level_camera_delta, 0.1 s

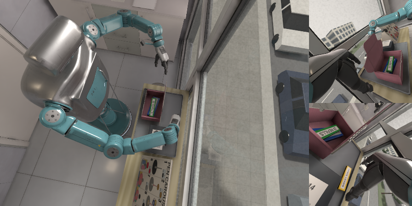R 162 990 215, 25 97 -2, 29 -6 95, 71, tips 15 -12 123, 16 106 124, 6 43 74. L 65 876 539, -5 93 -37, -62 26 74, 53, tips 15 0 124, 15 -93 126, 6 -43 74. Base. Camera 1082, 3 94 33, 100 -3 0

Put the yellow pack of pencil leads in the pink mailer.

R509526508493491496499t500500500i500500500m500500500 L518488518500506496501t500500500i500500500m500500500 B500500500
